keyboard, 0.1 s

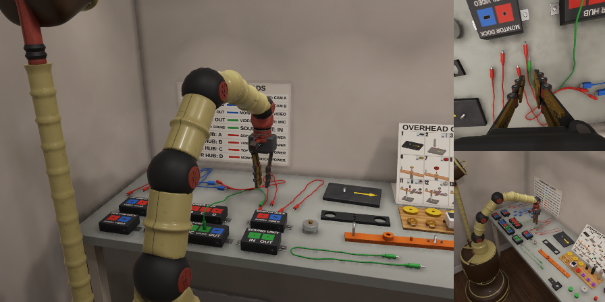R 109 578 1304, 0 100 0, -91 0 41, 21. Base. Camera 1489, -1 33 94, 100 4 0

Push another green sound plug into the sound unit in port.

> f13 w1
